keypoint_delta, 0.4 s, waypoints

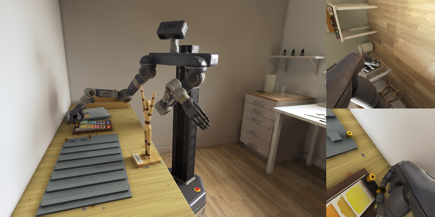R -586 481 1282, 1 100 0, -75 1 -66, 2, tips 16 35 106, 18 60 107, 6 43 67, -9 40 59, -21 39 54. L 205 348 993, 69 65 31, -15 -29 95, 96, tips 15 12 123, 21 -106 124, 4 -106 125, -13 -107 122, -28 -104 102. Base. Camera 533, 0 27 96, 100 -1 0

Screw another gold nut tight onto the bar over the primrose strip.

R502500499500500484498500517t502506497i501493497m500501497r499501498l500501498 L500500500500500500499500500 B501501500
